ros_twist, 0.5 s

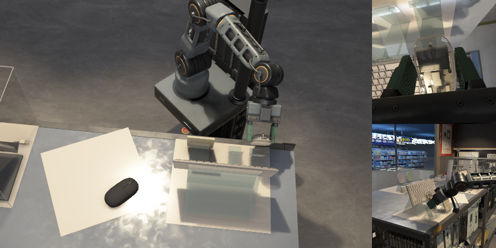R 223 490 104, 52 52 -68, -71 71 0, 57. Camera 886 878 1251, -38 -41 -83, -77 64 3

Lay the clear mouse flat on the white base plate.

twist: {linear: {x: 0.019, y: -0.025, z: 0.013}, angular: {x: -0.09, y: -0.06, z: 0.07}}
gripper: {position: 0.051}
